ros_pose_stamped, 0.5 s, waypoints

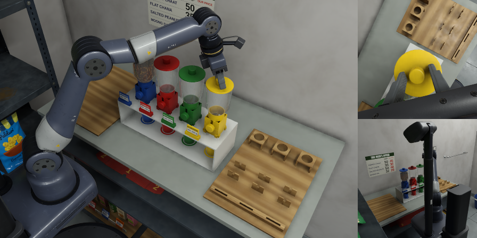R 555 -340 367, 19 -20 -96, -70 -71 1, 45. Base. Camera -262 -751 1053, 59 42 -69, 58 -81 1
pose: {position: {x: 0.5554, y: -0.3396, z: 0.3671}, orientation: {x: 0.917, y: -0.375, z: 0.126, w: 0.056}}
gripper: {position: 0.0445}
base: {forward: 0.0000, left: 0.0000, turn_left: 0.000}

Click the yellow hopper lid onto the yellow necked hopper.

pose: {position: {x: 0.5557, y: -0.3390, z: 0.3675}, orientation: {x: 0.917, y: -0.375, z: 0.125, w: 0.056}}
gripper: {position: 0.0795}
base: {forward: 0.0000, left: -0.0001, turn_left: 0.000}
